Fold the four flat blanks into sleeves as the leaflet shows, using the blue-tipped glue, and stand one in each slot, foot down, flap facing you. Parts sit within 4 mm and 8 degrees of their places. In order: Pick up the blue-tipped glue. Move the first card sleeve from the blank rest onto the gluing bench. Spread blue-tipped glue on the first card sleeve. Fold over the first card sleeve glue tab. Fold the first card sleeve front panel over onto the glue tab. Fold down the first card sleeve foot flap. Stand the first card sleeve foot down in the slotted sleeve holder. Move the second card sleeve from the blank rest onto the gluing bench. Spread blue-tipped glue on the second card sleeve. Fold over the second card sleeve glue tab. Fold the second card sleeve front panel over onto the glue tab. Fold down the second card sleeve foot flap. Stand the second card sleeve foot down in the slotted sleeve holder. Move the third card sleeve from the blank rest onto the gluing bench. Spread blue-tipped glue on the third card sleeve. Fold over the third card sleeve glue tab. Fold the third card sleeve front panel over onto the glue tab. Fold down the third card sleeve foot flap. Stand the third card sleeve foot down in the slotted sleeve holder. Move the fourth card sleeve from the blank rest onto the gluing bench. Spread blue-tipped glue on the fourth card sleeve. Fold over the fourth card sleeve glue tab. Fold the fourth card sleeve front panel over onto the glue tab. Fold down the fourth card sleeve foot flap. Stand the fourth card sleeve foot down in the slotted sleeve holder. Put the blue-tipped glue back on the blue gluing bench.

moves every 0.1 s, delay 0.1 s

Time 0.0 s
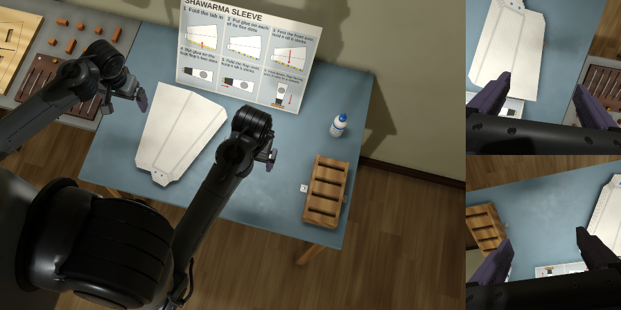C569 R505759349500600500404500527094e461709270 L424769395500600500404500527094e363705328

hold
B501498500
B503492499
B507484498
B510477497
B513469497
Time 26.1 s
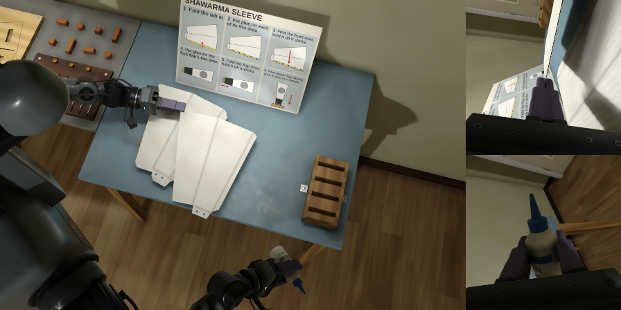C569 R535793287580554525463578450039e489727197 L461803406598515486486599507000e326754404

L523500460500494500500e512521480
L525500458500494500500e516521478
L526501458500494501500
L526504462501496503500
L526507468502497504500
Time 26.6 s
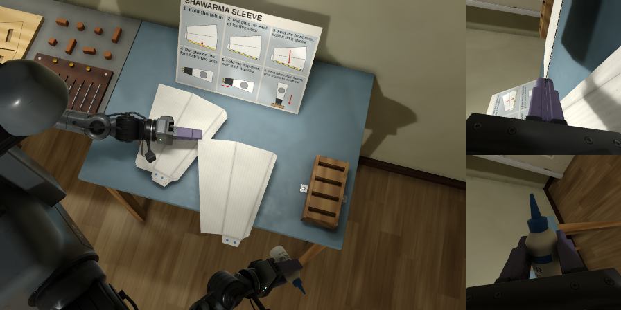C569 R536793287580554525463578450039e489727197 L475804381599517498484598505000e336769389

L526511475503499507500
L524514479503500509500
L514509488502500507500
hold
hold
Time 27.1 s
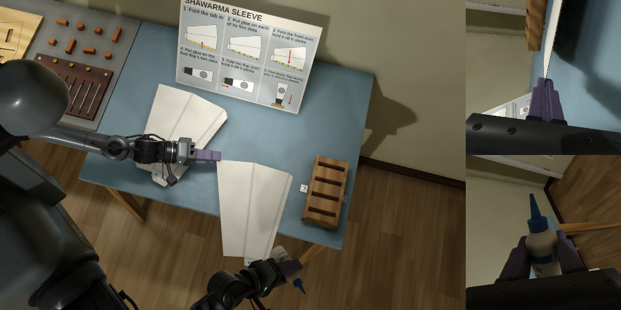C569 R536793287580554525463578450039e489727197 L487809370596527501473596509000e346774383

L499501501
hold
L501500500500500500540
L500500500
hold
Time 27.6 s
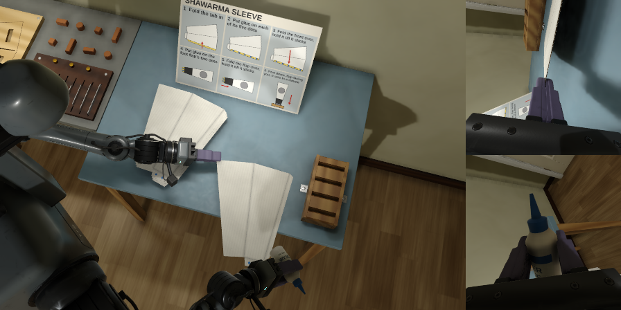C569 R536793287580554525463578450039e489726197 L486809371596528501472596509000e346773383

hold
hold
hold
hold
hold
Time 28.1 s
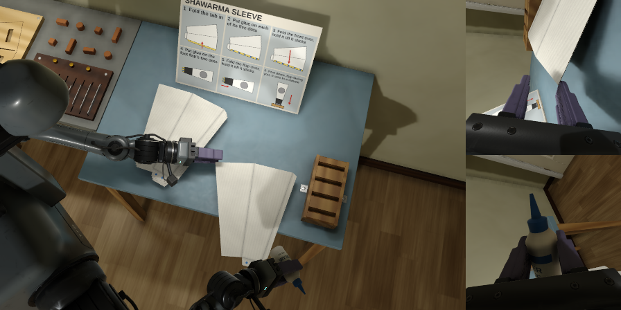C569 R535793287580554525463578450039e489726197 L486809371596528501472596510040e346773383

L500501500500500501500
L500506500499500506500
L501510501499499513500e507498507
L501512502499499516500e511498508
L500513501499499517500e512499507
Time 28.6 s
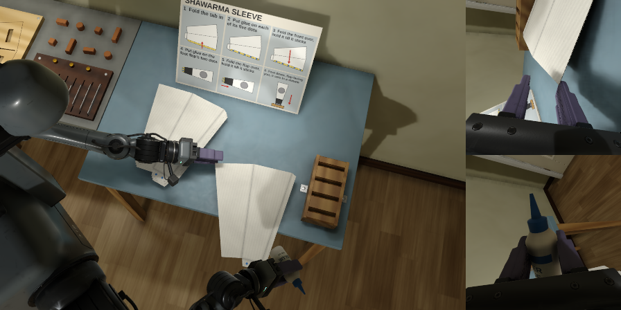C569 R535793287580554525463578450039e489727197 L486812371591540501460591508040e349773385

L497511500499499515500
L493507500500499512500
L487502499500500507500
L484494497
L486481491
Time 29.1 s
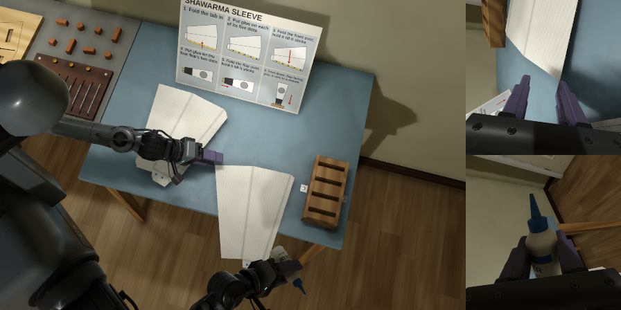C569 R536793287580554525463578450039e489726197 L483816371581558502442581507040e350772387

L491471485
L497478488
hold
hold
hold
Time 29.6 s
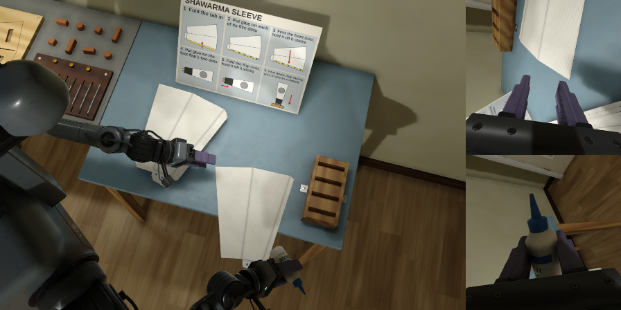C569 R536793287580554525463578450039e489727197 L479807366581559502441581507040e346772387

L500500500
B499496503
B498490507
B497484512
B496478518
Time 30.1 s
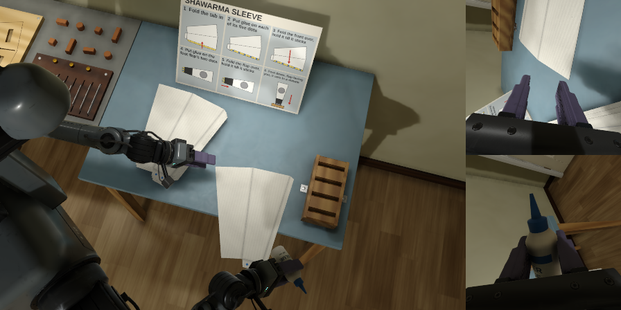C569 R537793286580554527464578449039e493727196 L479807365581559503441581506040e346772383

B495471523
B494465527
B493459531
B492454535
B492449539
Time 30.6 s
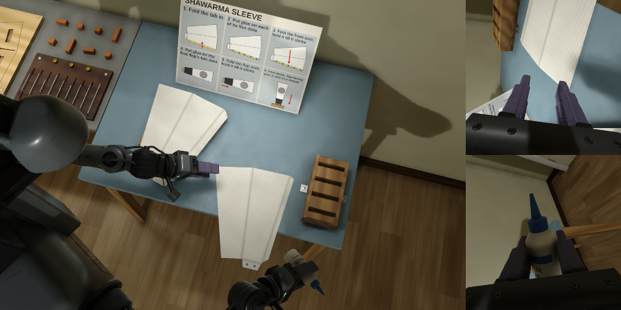C569 R549793285576554535470578446039e514727190 L482807357580559512441581499040e348772360

B491445543
B490441546
B490438549
B490435551
B490432552
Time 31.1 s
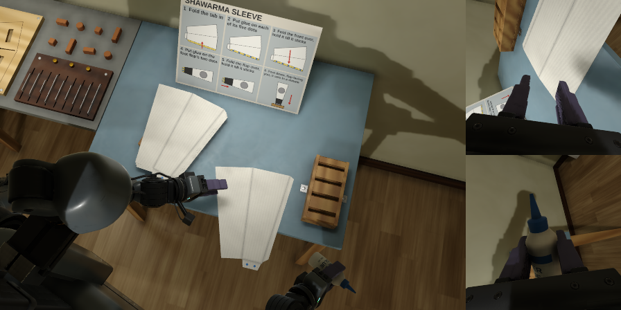C569 R567793286569554549480578441039e550727187 L489807344577559526442581489040e356772324

B490431553
B489430554
B489429555
L500500500 B489430554
B490431553
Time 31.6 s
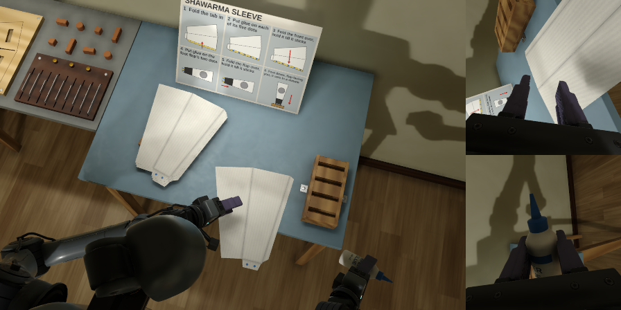C569 R586793290558554561492578438039e584727189 L498807333570559540445581478040e370772292

B490433552
B490435551
B490437549
B491441546
B491445542
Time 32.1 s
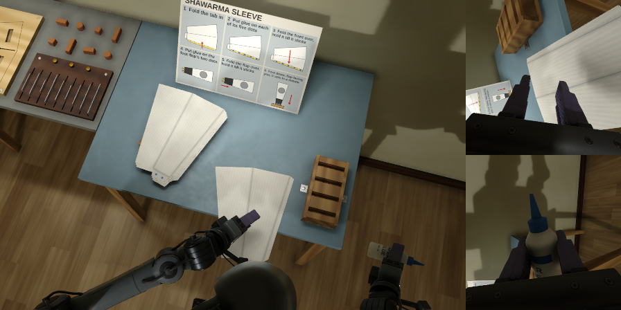C569 R605793298545554571504578438039e623727199 L510807323561559553451581468040e393772257

B491449539
B492454536
B493460532
B494465527
B495471522
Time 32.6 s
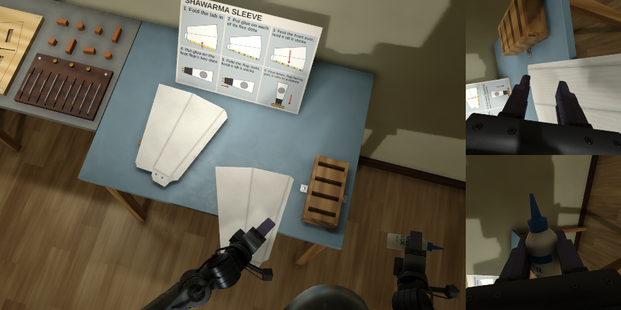C569 R617793307534554577513578439039e653727213 L520807317553558562456581461040e417772232

B496477518
B497484513
B498490508
hold
hold
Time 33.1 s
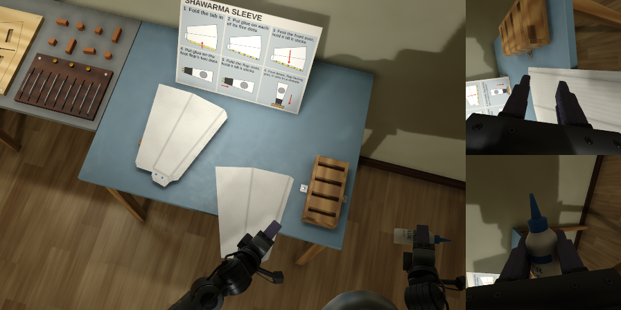C569 R621793310531554578516578440039e661726217 L523807316550558564458581459040e424772226

hold
hold
hold
hold
hold
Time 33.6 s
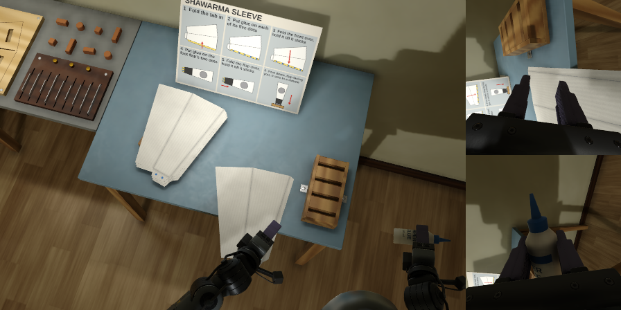C569 R621793310531554578516578440039e661727217 L523807316550559564458581459040e423772226

R495502500500498501500 L499500497501499499480
R470511502498490505500 L494502479504496495500
R443520502497481510500 L488504459507493490500
R430523496495478513500 L483506449509491488500
R427522492494478513500 L483505450511491488500
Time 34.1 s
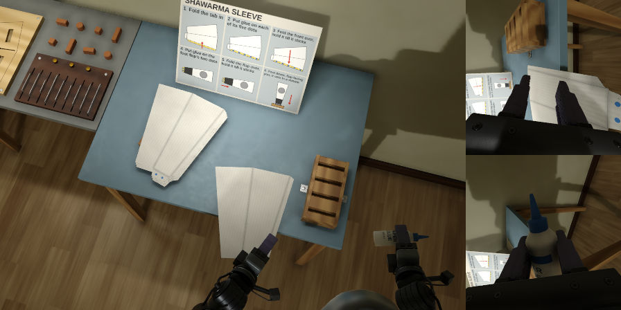C569 R600800310506559580520578441039e660729218 L519808301551546573472589463027e419771210

R429519491494479513500 L485506454511491489500e495492453
R429517490494480513500 L487510459511490489500e501494460
R428515491494482511500 L491519467512490491500e513499468
R429513494494485509500 L496527475512491493500
R431509503495489507500 L502535487513492494500
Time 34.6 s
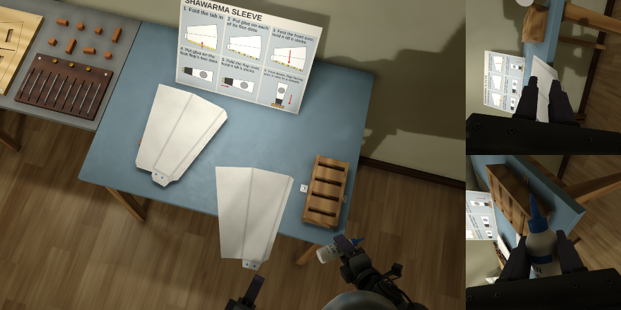C569 R561810306467565568524576440039e651744222 L513817281543520588494598480020e422769190

R432506512497493505500 L507541497514493496500
R436503522498498502500e454543527 L510539508512494498500
R441500531499502499500e446539532 L512532517509495498500
R445496538500507496500e438534534 L514519532505496499500
R449496540500511495500e434526537 L517507544502498500500
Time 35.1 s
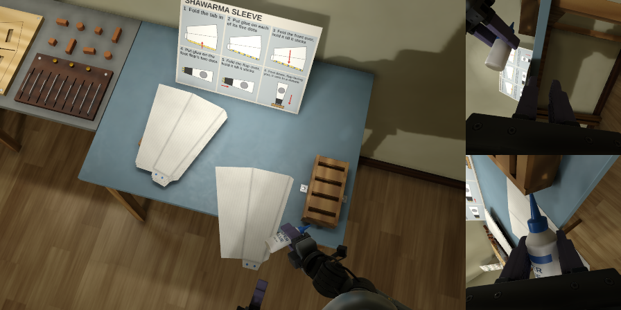C569 R527811319466567566524574437039e624766237 L519834287534500594500600500020e449778194

R458506534499512495500 L517501551
R470514526499510495500 L516499548
R486512514500506497500 L512499528
L505501508
hold
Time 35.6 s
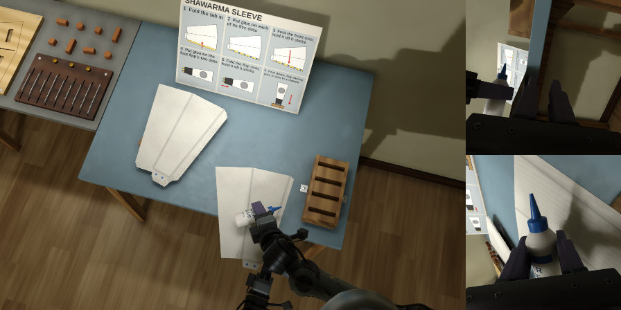C569 R514815331480569569519572434039e603770249 L526834306533499594500600501020e458781206

hold
hold
hold
R500500501 L500500500
L500500500
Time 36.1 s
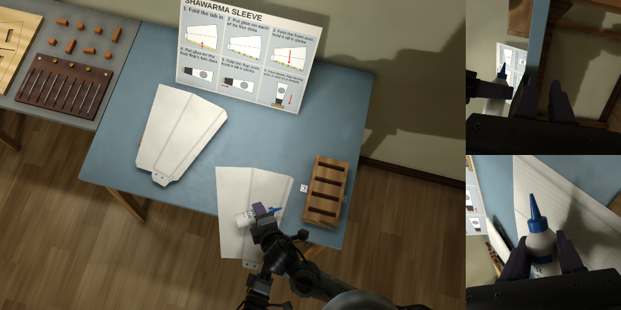C569 R514815331480569569519572434039e603770249 L526834306533500594500600500020e458781206

R500500501
L499499501
hold
hold
Le497501505
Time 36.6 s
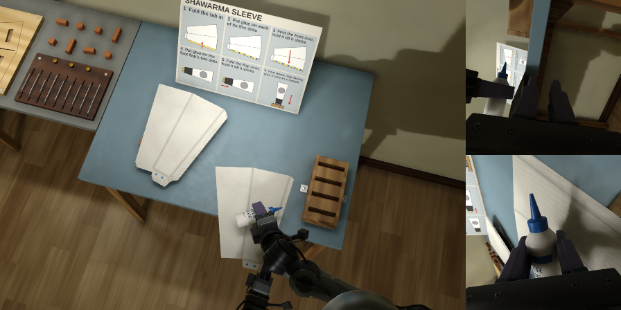C569 R514815331480569569519572434039e603770249 L525834306533500594500600500020e458781206

hold
Le496500509
R500502500 L501500500
R500508499499500500500 L501501500
R500512497 L501500499
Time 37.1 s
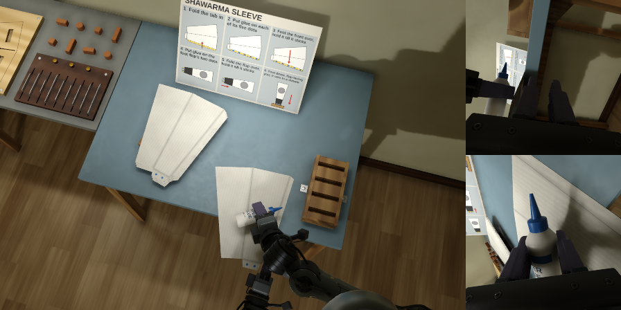C569 R514816331480569569519572434039e603771249 L525834306534500594500600500020e457781209

R500511498
R500508499 L500498500500501500500
R500506500 L500493500
R500506500 L500488500500500500500
L500487500500499500500
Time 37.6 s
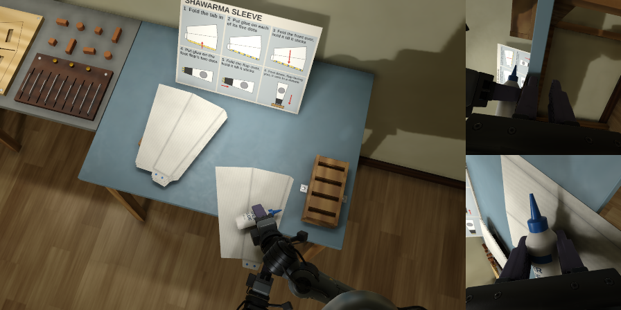C569 R514820331480570569519572433039e602771248 L526832306534500594500600500020e455781209

L500488500500497500500
L500486501500494500500
L499488502500490500500
L496493503500488500500
L494496504500487500500
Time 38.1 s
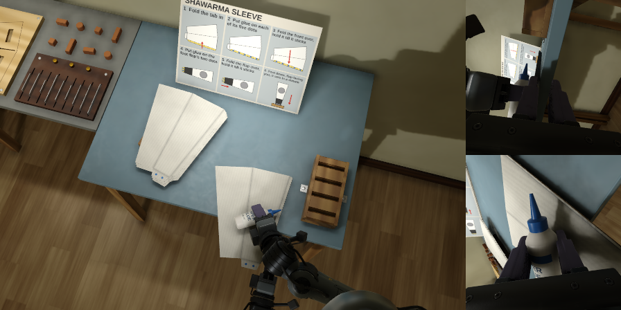C569 R513820331479569569519572433039e602771248 L525826307521500598500600500020e459781205

L492497505500486500500
L492499505500486500500
L493501504500486500500
L494502502500488500500
hold
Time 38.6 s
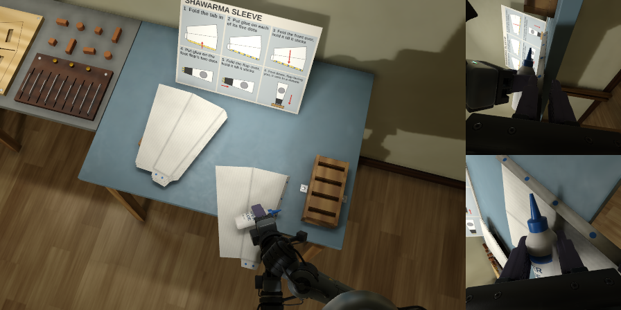C569 R513820331479569569519572433039e602771248 L522826309496500600501600500020e476779205

hold
hold
hold
hold
L499500500500499500480
